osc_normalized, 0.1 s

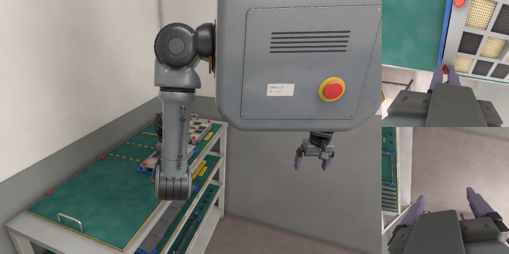R 283 -220 101, 20 0 -98, 1 -100 0, 94. L 323 345 70, 0 0 -100, 94 -35 0, 15. Base. Camera -570 177 656, 91 7 -41, 6 -100 -3

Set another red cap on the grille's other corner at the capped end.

[0.000, 0.000, 0.000, 0.000, 0.000, 0.000, -1.00, -0.003, -0.003, -0.006, 0.000, 0.000, 0.000, 1.00, 0.000, 0.000, 0.000]
